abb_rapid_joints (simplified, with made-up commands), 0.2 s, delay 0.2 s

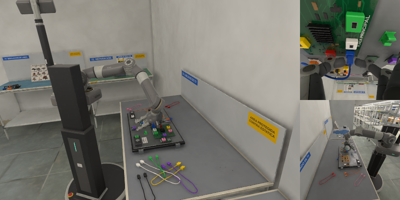R joints 67 78 -55 78 38 113 64, 83 -554 63, 47 29 -84, -52 86 1, 22, tips 0 -24 157, 30 126 156, 0 22 160, -30 126 156. Torso joints 881. Base. Camera -1065 -987 739, 87 34 -36, 34 -94 -6
MoveAbsJ [67.2,77.5,-55.4,78.5,37.7,113.3,64.2], v10, fine, tool0;
g_MoveTo 22.4;
Set_thumb [0.0,-24.0,157.2];
Set_index [30.3,126.1,155.6];
Set_middle [0.0,21.7,159.9];
Set_ring [-30.3,126.1,155.6];
Set_torso [881.0];
Set_base [0.0,0.0,0.0];

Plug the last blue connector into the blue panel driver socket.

MoveAbsJ [67.5,77.3,-55.5,78.3,37.3,113.5,64.1], v10, fine, tool0;
g_MoveTo 24.5;
Set_thumb [0.0,-25.1,158.0];
Set_index [30.3,125.2,156.5];
Set_middle [0.0,22.6,160.0];
Set_ring [-30.3,125.2,156.5];
Set_base [0.1,0.0,0.0];
